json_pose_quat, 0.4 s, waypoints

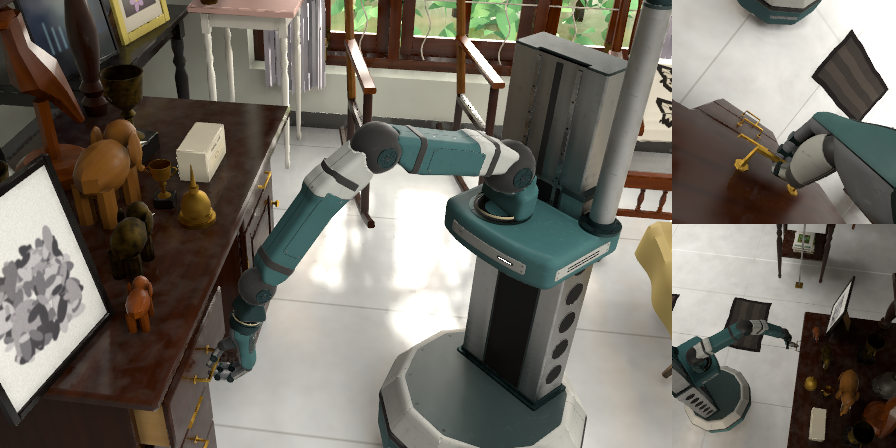R 708 -178 55, 62 -53 -58, -24 58 -78, 0, tips 15 40 123, 21 50 124, 5 53 125. Camera 1156 830 1157, -50 -66 -56, -80 60 1
{"arm": {"position": [0.708, -0.178, 0.055], "rotation": [0.247, -0.252, 0.853, -0.385], "gripper": 0.000, "thumb": [0.015, 0.040, 0.123], "index": [0.021, 0.050, 0.124], "middle": [0.005, 0.053, 0.125]}}

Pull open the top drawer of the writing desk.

{"arm": {"position": [0.606, -0.075, 0.056], "rotation": [0.273, -0.312, 0.834, -0.365], "thumb": [0.017, 0.053, 0.118], "index": [0.020, 0.042, 0.120], "middle": [0.005, 0.047, 0.121]}}
